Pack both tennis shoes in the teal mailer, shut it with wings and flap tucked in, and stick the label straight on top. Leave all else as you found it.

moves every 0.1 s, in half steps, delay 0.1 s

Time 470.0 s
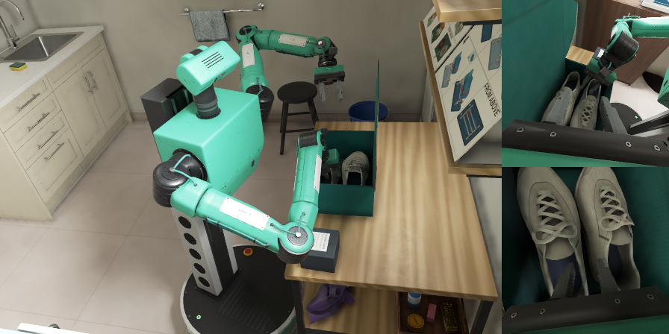C537 R541751554536590524592470474034e497727454 L547697592496557418400499504048e474667694

R482440422518516492500e459510427
R483448406521518492500
R483452400522518493500
R483452397521518495500
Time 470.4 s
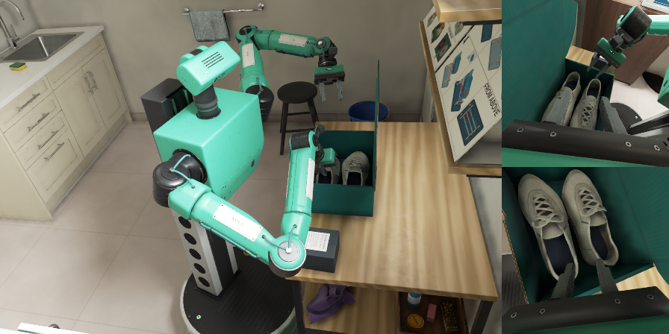C537 R538738539544585530587469461034e490727440 L547697592496557418400499504048e474667694

R483454397518518495500
R483454397517518496500
R481454396517518496500
R483454395515516498500
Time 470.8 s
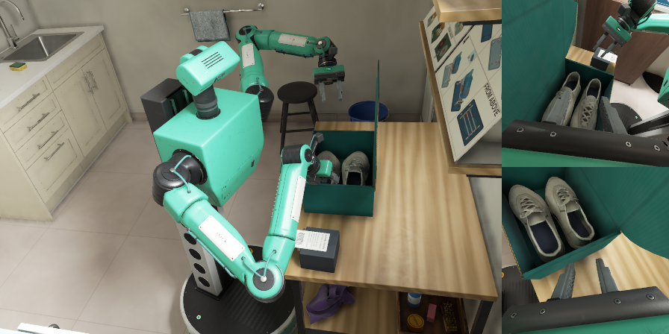C537 R535728518551578536580473446034e474729423 L547697592496557418400499504048e474667694

R483454395515516498500
R483454395515516498500
R481456396515516498500
R483454395515516498500
